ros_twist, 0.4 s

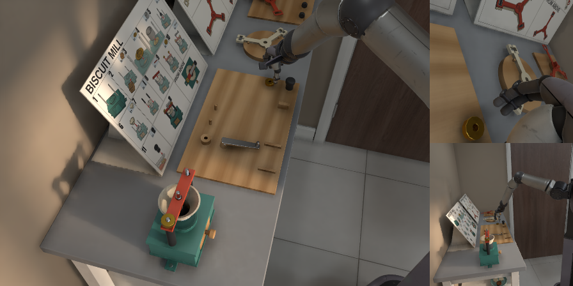R 60 -709 59, 1 0 -100, -30 -95 0, 48, tips 12 9 104, 20 70 105, 5 69 105, -9 34 55. Base. Camera 668 -31 893, -32 -52 -79, -85 53 -1

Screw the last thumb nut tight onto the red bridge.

twist: {linear: {x: 0.000, y: 0.000, z: 0.000}, angular: {x: 0.00, y: 0.00, z: 0.00}}
gripper: {position: 0.048}
thumb: {thumb_x: 0.000, thumb_y: 0.000, thumb_z: 0.000}
index: {index_x: 0.000, index_y: 0.000, index_z: 0.000}
middle: {middle_x: 0.000, middle_y: 0.000, middle_z: 0.000}
ring: {ring_x: 0.000, ring_y: 0.000, ring_z: 0.000}
cmd_vel: {linear: {x: 0.000, y: 0.000}, angular: {z: 0.000}}
